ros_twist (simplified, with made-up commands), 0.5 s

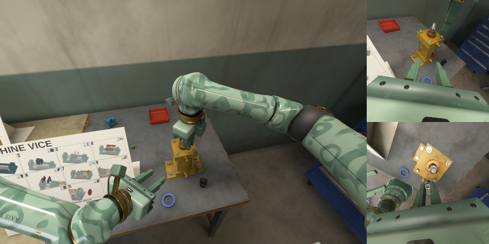R 441 -108 209, 1 0 -100, 71 -70 0, 12. L 366 15 174, 62 -62 -49, -70 -71 1, 36. Base. Head -13 44. Camera 127 -17 621, 71 -16 -69, -22 -98 0

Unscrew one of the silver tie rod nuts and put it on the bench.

right_twist: {linear: {x: -0.026, y: -0.148, z: -0.122}, angular: {x: 0.01, y: 0.00, z: -2.02}}
right_gripper: {position: 0.008}
left_twist: {linear: {x: 0.000, y: 0.000, z: 0.000}, angular: {x: 0.00, y: 0.00, z: 0.00}}
left_gripper: {position: 0.036}
cmd_vel: {linear: {x: 0.000, y: 0.000}, angular: {z: 0.000}}
head: {pan: 0.00, tilt: 0.00}
